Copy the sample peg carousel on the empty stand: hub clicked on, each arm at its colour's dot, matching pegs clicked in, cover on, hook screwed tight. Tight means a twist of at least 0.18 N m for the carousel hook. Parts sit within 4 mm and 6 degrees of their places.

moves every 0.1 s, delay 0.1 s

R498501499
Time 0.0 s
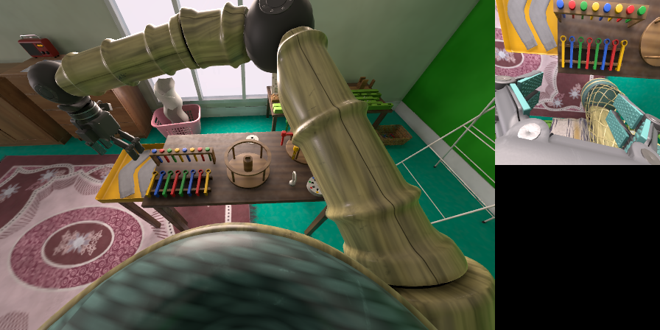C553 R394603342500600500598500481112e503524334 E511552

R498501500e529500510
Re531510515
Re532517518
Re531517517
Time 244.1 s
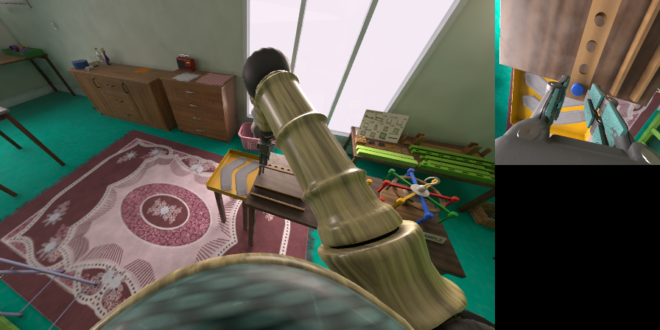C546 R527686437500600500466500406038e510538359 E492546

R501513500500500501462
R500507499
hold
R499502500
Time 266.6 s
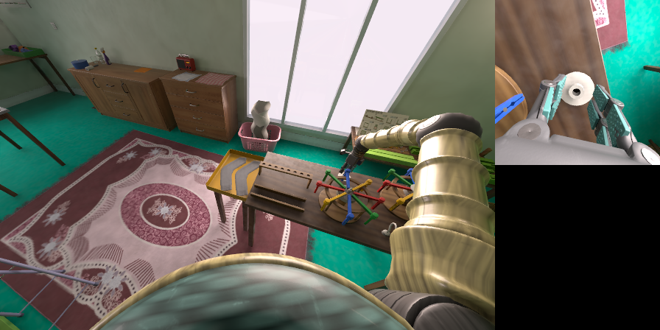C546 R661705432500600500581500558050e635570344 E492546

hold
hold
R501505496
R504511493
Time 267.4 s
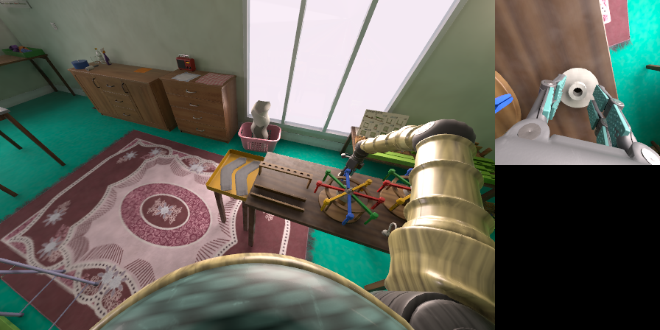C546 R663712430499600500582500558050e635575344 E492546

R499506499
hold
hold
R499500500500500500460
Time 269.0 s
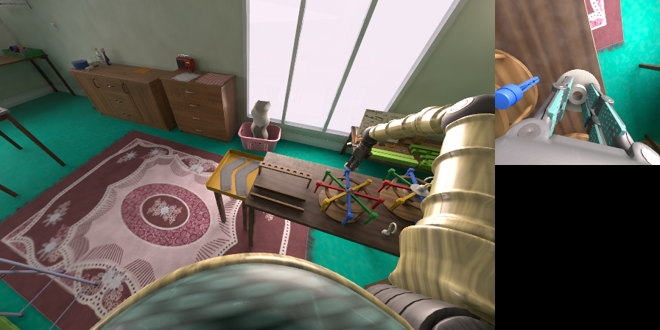C546 R663687429500600501581499558028e637556340 E492546

R490454481500496500500e516460471
R484463471500494500500
R480478461499491500500
R475490455498489500500
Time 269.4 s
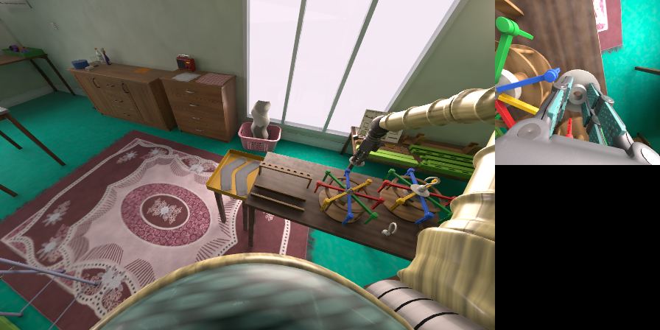C546 R658668420500600502577499564027e644538328 E492546

R472498451498488500500
R471499450499488500500e509473471
R471500449499488500500
R472500450499488500500
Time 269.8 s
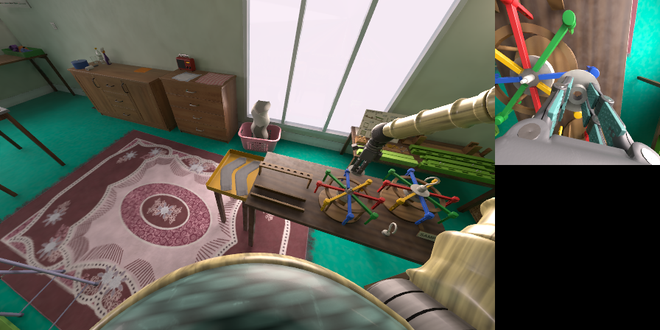C546 R646667399501600501564499577027e648525316 E492546

R473501452499489500500
R474502456499489500500
R481507469499492501500
R490512484499496501500
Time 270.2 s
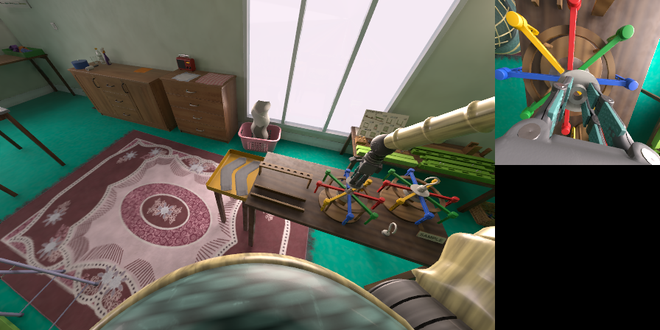C546 R635667380500600501551499586027e647515308 E492546

R497512494e502504500
R499507499e501502499
R499503500e501500499
R498501499e500499500
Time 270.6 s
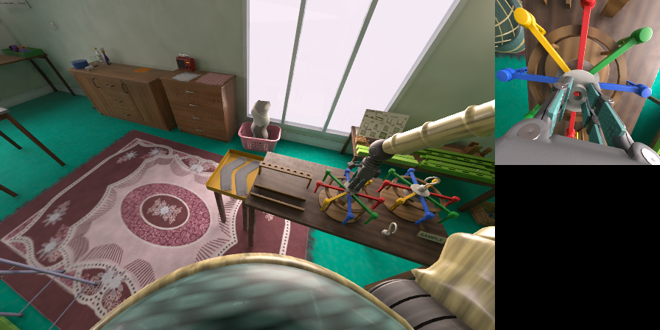C546 R634671377499600500549500587027e647515308 E492546

R498501499e500498499
Re500498498
hold
hold
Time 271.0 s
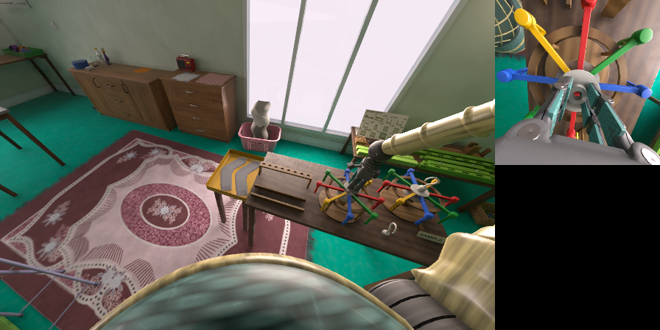C546 R634671377500600500549500587027e647516309 E492546

R499503500
R498507501500500499500
R498510501
R499511500
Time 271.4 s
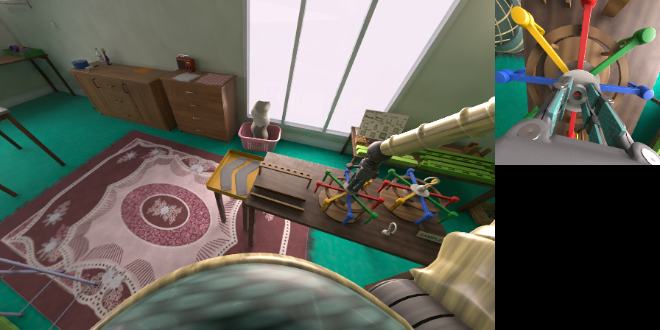C546 R634673377500600500549500587027e647516310 E492546

R500510499
R499509500
R499508500
R499509500
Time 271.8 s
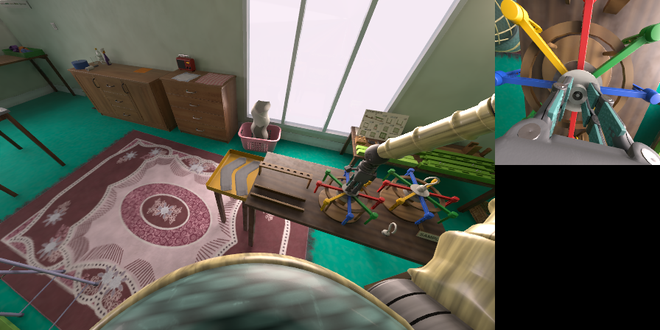C546 R633677377500600500549500587027e646519313 E492546

R499509500e503505500
R499508500e503504499
Re501501499
hold
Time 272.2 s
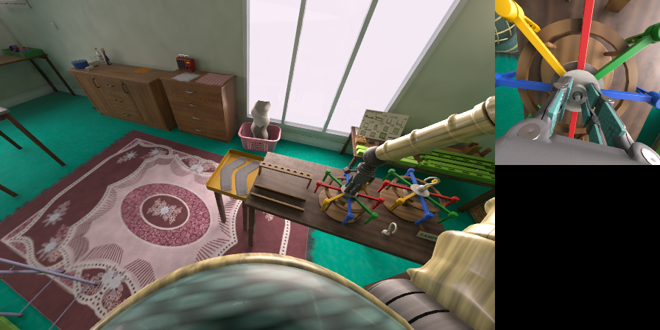C546 R633680378500600500549500587027e646521315 E492546

hold
R500504499500500500517
hold
hold
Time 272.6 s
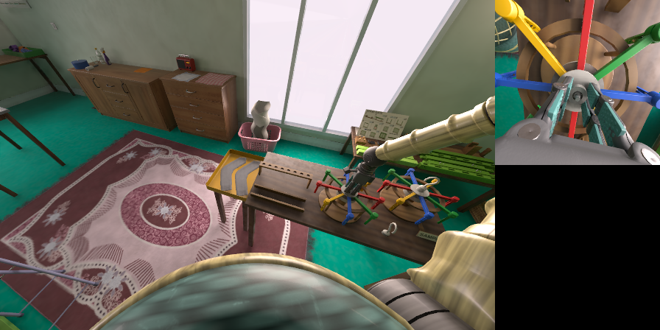C546 R634680378500600500549500587030e647522314 E492546

R499503499
R499498499
R499491499
R502481496501497500500
